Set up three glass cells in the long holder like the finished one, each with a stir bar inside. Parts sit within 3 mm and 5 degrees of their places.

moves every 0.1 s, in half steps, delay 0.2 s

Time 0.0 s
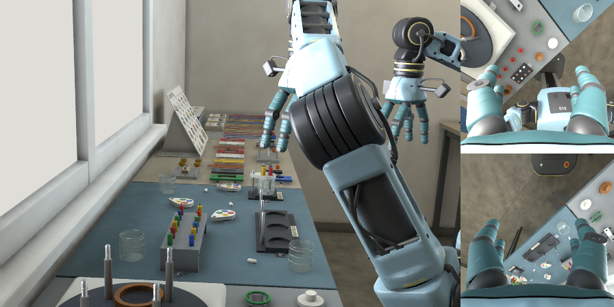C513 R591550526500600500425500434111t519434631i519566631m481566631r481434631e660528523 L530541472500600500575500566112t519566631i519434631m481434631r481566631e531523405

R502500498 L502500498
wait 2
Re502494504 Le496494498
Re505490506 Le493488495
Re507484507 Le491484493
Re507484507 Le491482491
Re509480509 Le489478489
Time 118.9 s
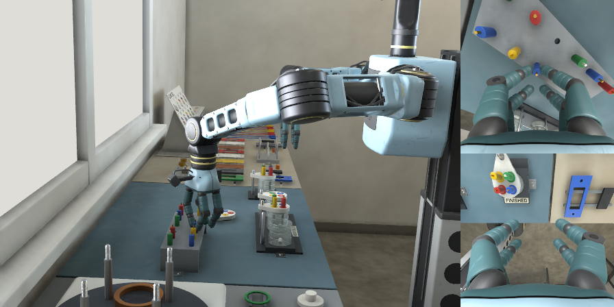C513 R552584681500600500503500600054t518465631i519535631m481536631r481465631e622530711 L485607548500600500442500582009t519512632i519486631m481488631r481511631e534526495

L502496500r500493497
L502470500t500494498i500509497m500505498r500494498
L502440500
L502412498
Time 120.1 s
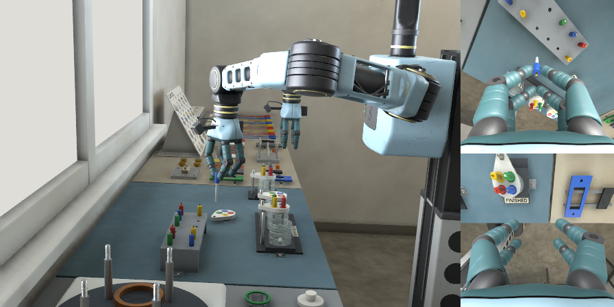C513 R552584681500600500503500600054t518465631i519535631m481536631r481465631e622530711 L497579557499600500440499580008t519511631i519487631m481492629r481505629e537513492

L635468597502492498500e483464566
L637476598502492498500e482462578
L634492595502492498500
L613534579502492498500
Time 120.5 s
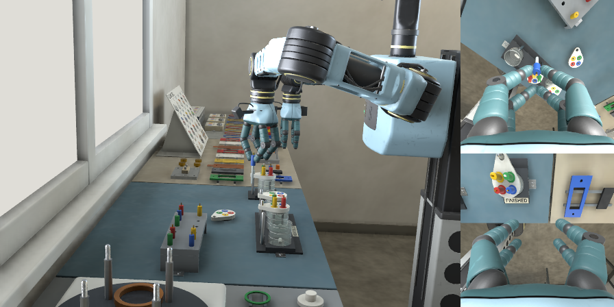C513 R552584681500600500503500600054t518465631i519535631m481536631r481465631e622530711 L522571576499600500436499577008t519511631i519487631m481492629r481505629e535507500

L582576558
L547600531
L523596512
L508566501
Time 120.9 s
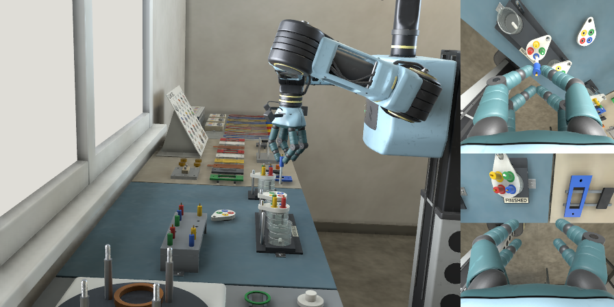C513 R552584681500600500503500600054t518465631i519535631m481536631r481465631e622530711 L539575589499600499433499574008t519511631i519487631m481492629r481505629e531504514

hold
hold
hold
L502500498
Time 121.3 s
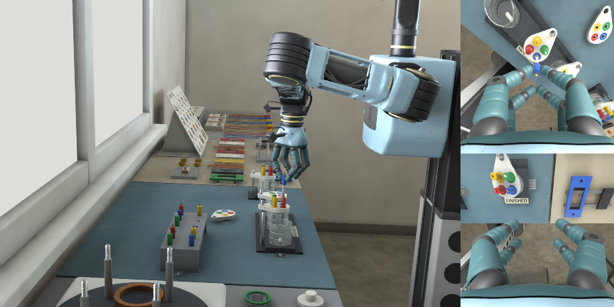C513 R552584681500600500503500600054t518465631i519535631m481536631r481465631e622530711 L541588590500600500433500574008t519511631i519487631m481492629r481505629e529509519

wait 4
L502502498
L500504496498498498500
L500512496
L500518496
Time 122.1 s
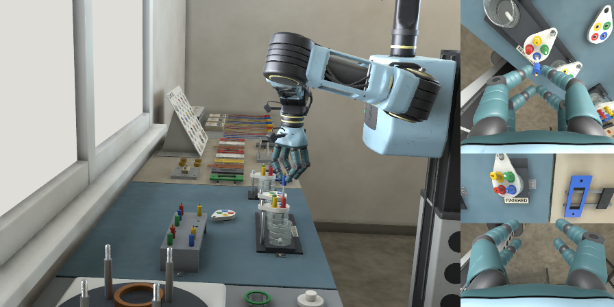C513 R552584681500600500503500600054t518465631i519535631m481536631r481465631e622530711 L541588590500600500433500574008t519511631i519487631m481492629r481505629e529510519

L502532498
L502542498
L502552500
L502552500
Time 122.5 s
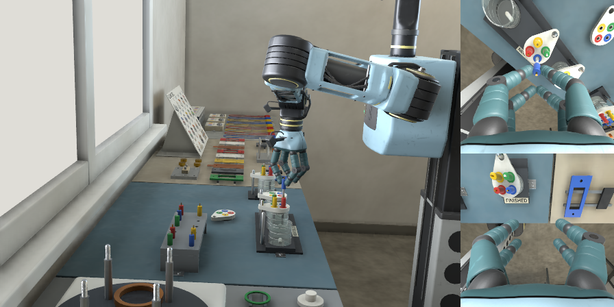C513 R552584681500600500503500600054t518465631i519535631m481536631r481465631e622530711 L541592590501600499432501573008t519511631i519487631m481492629r481505629e528511519

L502542500e495514511
L502526498t500496498i499507497m500502499r500498499
Lt500499500i500502500m500501500r500499500
Lt500501500i500499500m500499500r500501500
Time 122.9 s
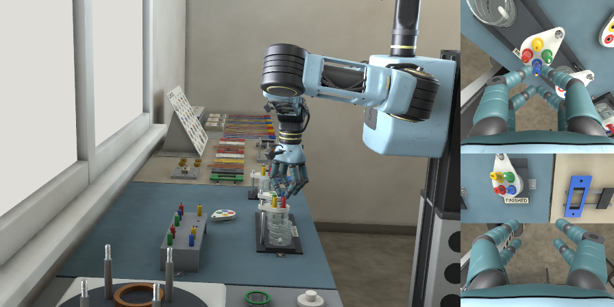C513 R552584681500600500503500600054t518465631i519535631m481536631r481465631e622530711 L541600590501600499432501573008t519511631i519487631m481492629r481505629e527516522

Lt500503500i500497500m500497500r500503500
Lt500505500i500495500m500496500r500505500
L502500498
Li500499500m500496501r500506501
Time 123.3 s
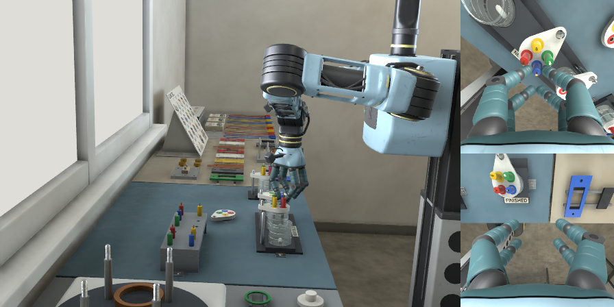C513 R552584681500600500503500600054t518465631i519535631m481536631r481465631e622530711 L541602590501600499432501573012t519513631i519485631m481490629r481507629e527516522

Lm500496501r500506501
Li500501500m500496501r500506501
Lm500497501
Lr500503501
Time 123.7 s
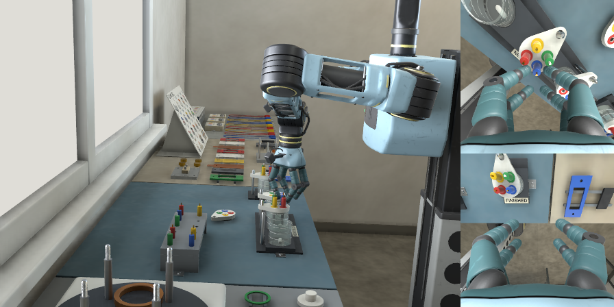C513 R552584681500600500503500600054t518465631i519535631m481536631r481465631e622530711 L541602590501600499432501573018t519517631i519483631m481486630r481513630e527516522

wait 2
L502470498m500499500
L496442496t500501500i500499500m500498500r500501500
L467418493500494500500
L430418487500486500500r500501500
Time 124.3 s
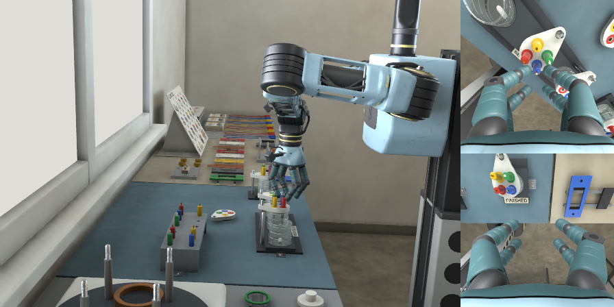C513 R552584681500600500503500600054t518465631i519535631m481536631r481465631e622530711 L541600590501600499432501573017t519517631i519483631m481484631r481517631e527515522

L389440481500480500500t500501500
L363468476500476500500
L347494476500476502500
L343510474500476502500
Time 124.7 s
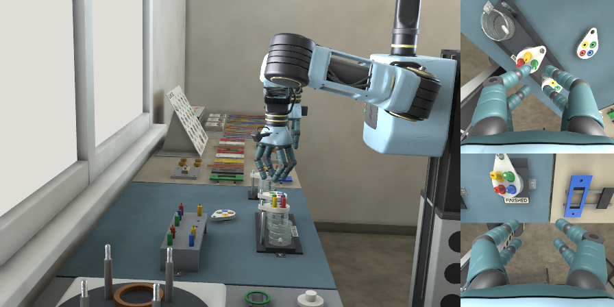C513 R552584681500600500503500600054t518465631i519535631m481536631r481465631e622530711 L528587588501600499426501567019t519518631i519482631m481482631r481518631e529510516

L343520474500476502500
L344528474500476502500
L346536474500476504500
L355546475500478504500
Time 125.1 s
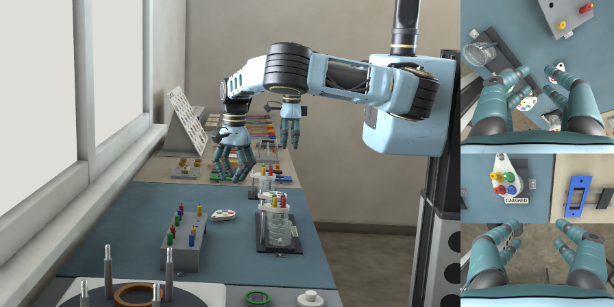C513 R552584681500600500503500600054t518465631i519535631m481536631r481465631e622530711 L501589584502600500417501556020t519518631i519482631m481482631r481518631e528514515

L383554478500480504500
L418556484500484504500
L455540491
hold
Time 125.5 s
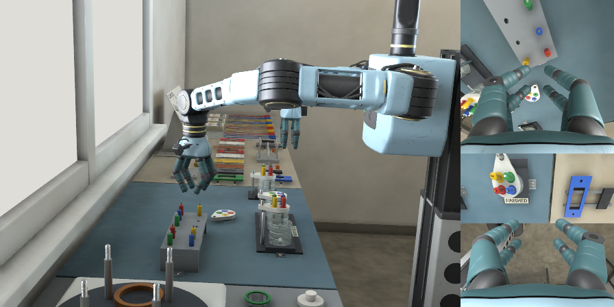C513 R551584681500600500503500600054t518465631i519535631m481536631r481465631e622530711 L477596581502600500411502545020t519518631i519482631m481482631r481518631e526523524

hold
hold
hold
hold
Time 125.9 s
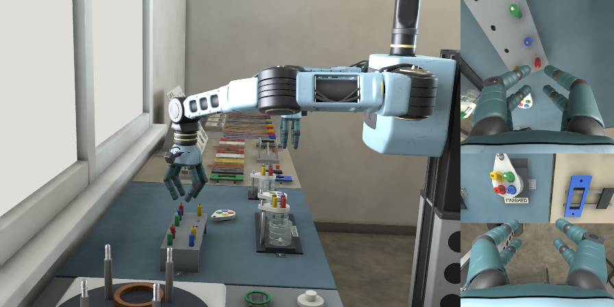C513 R552584681500600500503500600054t518465631i519535631m481536631r481465631e622530711 L473600580501600500409501542020t519518631i519482631m481482631r481518631e526527528

hold
L502518500
L500534500
L502542500
L502534498t500494500i500505500m500504500r500495500
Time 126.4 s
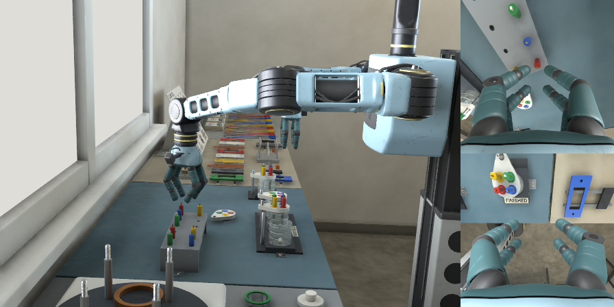C513 R552584681500600500503500600054t518465631i519535631m481536631r481465631e622530711 L473602580500600500409500542020t519518631i519482631m481482631r481518631e526527528

L502520498
Li500505500m500504500r500495500
Lt500496500i500505500m500504500r500495500
Lt500499500i500501500m500504500
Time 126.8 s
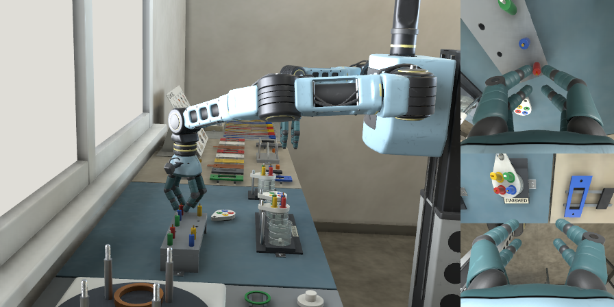C513 R552584681500600500503500600054t518465631i519535631m481536631r481465631e622530711 L473607580500600500409500542012t519513631i519486631m481485631r481514631e527531530

Lt500498499i500503499m500501500r500499499
Lt500495498i500508497m500505498r500495498
Lt500494497i500509496m500506497r500494497
L502494498t500494497i500510496r500494497
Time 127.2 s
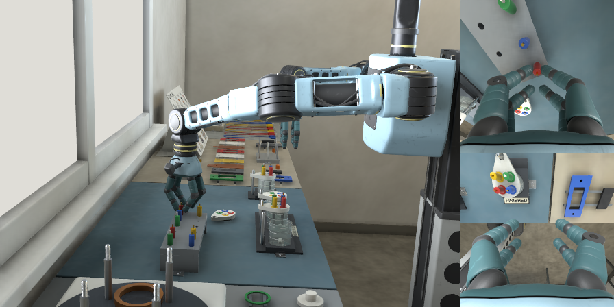C513 R552584681500600500503500600054t518465631i519535631m481536631r481465631e622530711 L473607580500600500409500542009t519512631i519487632m481488631r481511631e527531530

L502468496t500494498
L502438496r500497499
L504410498
L508396501
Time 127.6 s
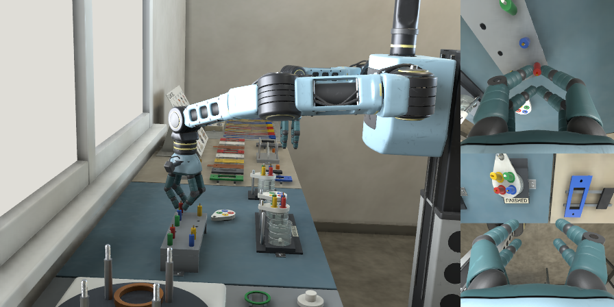C513 R552584681500600500503500600054t518465631i519535631m481536631r481465631e622530711 L473605580500600500409500542008t519511631i519488631m481492629r481506628e527530530

L535398512e504440479
L571410527e505438475
L611436545e508442477
L639460558
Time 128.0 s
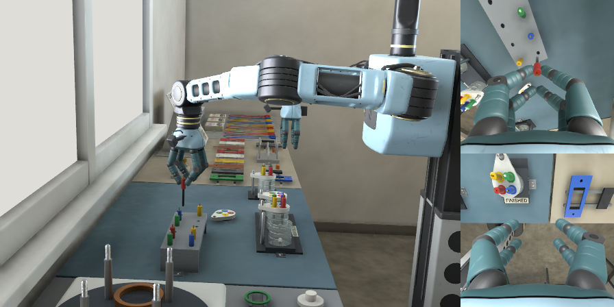C513 R552584681500600500503500600054t518465631i519535631m481536631r481465631e622530711 L475588582499600500409499542008t519511631i519488631m481492629r481506629e527521526

L653480565
L658492568
L658500568
L660506568
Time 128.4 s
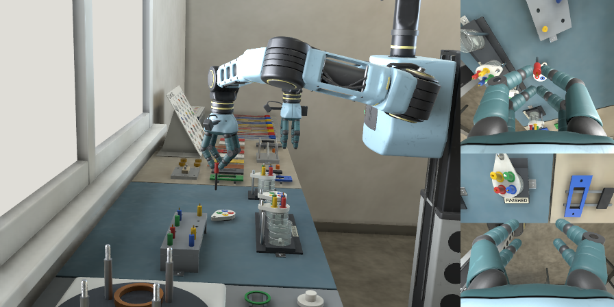C513 R552584681500600500503500600054t518465631i519535631m481536631r481465631e622531711 L495581590499600500409499542008t519511631i519488631m481492629r481506629e528512522

L660512568
L653520565
L628534553
L596542538
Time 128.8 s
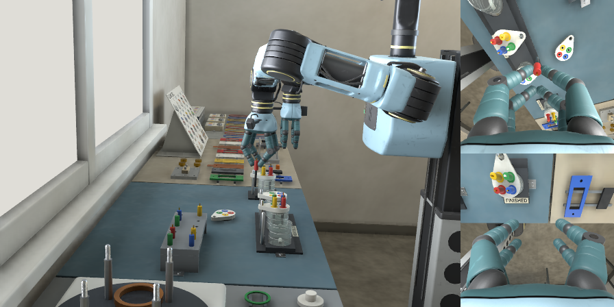C513 R552584681500600500503500600054t518465631i519535631m481536631r481465631e622530711 L525582604499600500409499542007t519511631i519488631m481492629r481506629e529508528

L556534520
L527520507
hold
hold
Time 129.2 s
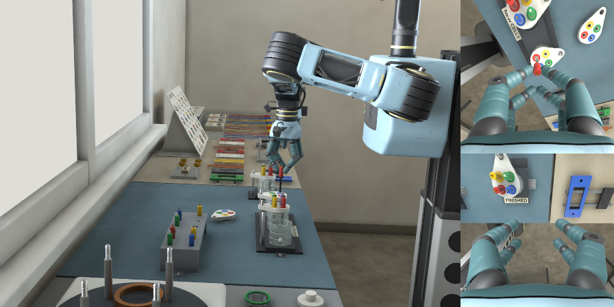C513 R552584681500600500503500600054t518465631i519535631m481536631r481465631e622530711 L540588611500600500409500542007t519511631i519488631m481492629r481506629e530509538

hold
L502498500
hold
hold
hold
